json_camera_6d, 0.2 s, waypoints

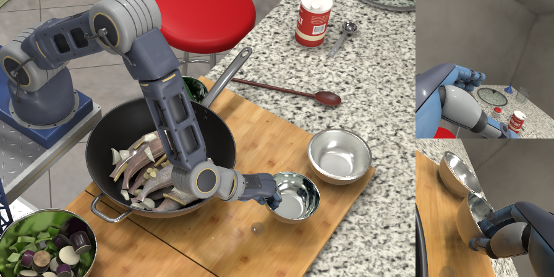R 122 129 1470, 27 55 79, 93 -36 -7, 0, tips 14 33 105, 22 44 105, 5 42 105, -10 45 102. L -296 -676 1605, 78 62 -5, -59 71 -38, 81, tips 13 10 103, 18 -89 104, 3 -89 105, -11 -90 102. Camera 1307, 5 -64 -77
{"right": {"position": [0.122, 0.129, 1.470], "rotation": [-0.246, -0.756, 0.606, 0.932, -0.355, -0.066], "gripper": 0.000, "thumb": [0.014, 0.033, 0.105], "index": [0.022, 0.044, 0.105], "middle": [0.005, 0.042, 0.105], "ring": [-0.010, 0.045, 0.102]}, "left": {"position": [-0.296, -0.676, 1.605], "rotation": [0.198, -0.324, -0.925, -0.589, 0.715, -0.376], "gripper": 0.081, "thumb": [0.013, 0.010, 0.103], "index": [0.018, -0.089, 0.104], "middle": [0.003, -0.089, 0.105], "ring": [-0.011, -0.090, 0.102]}}

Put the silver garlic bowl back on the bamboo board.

{"right": {"position": [0.123, 0.147, 1.490], "rotation": [-0.246, -0.755, 0.608, 0.930, -0.360, -0.071], "gripper": 0.000, "thumb": [0.010, 0.064, 0.086], "index": [0.017, 0.038, 0.102], "middle": [0.004, 0.030, 0.098], "ring": [-0.009, 0.038, 0.099]}, "left": {"position": [-0.296, -0.676, 1.605], "rotation": [0.197, -0.324, -0.925, -0.589, 0.716, -0.376], "gripper": 0.081, "thumb": [0.013, 0.010, 0.103], "index": [0.018, -0.089, 0.104], "middle": [0.003, -0.089, 0.105], "ring": [-0.011, -0.090, 0.102]}}
